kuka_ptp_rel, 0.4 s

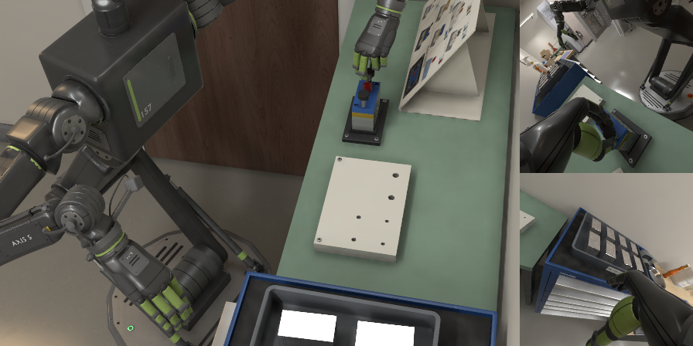R joints 13 82 9 125 76 -83 34, 400 -374 204, 0 0 -100, 100 0 0, 96, tips 15 -12 123, 21 106 124, 4 106 125, -13 107 122, -28 104 102. L joints 116 80 -118 92 131 -82 -85, 384 391 131, 2 0 -100, 4 100 0, 17, tips 15 -32 124, 24 -63 125, 6 -64 125, -10 -43 56, -22 -42 51. Torso joints 419. Base. Camera 1031 -796 1302, -44 51 -74, 82 57 -10

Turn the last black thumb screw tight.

R: PTP_REL {A1 0.37, A2 0.35, A3 -0.31, A4 -0.06, A5 0.29, A6 0.14, A7 0.08}
L: PTP_REL {A1 -5.12, A2 -14.68, A3 0.77, A4 -8.90, A5 -2.20, A6 -20.66, A7 -37.54}
L: GRIP(1.4)
L: SET_thumb({thumb_x -0.3, thumb_y -1.1, thumb_z -0.1})
L: SET_index({index_x 0.4, index_y 0.9, index_z -0.1})
SET_torso({t1 -1.3})
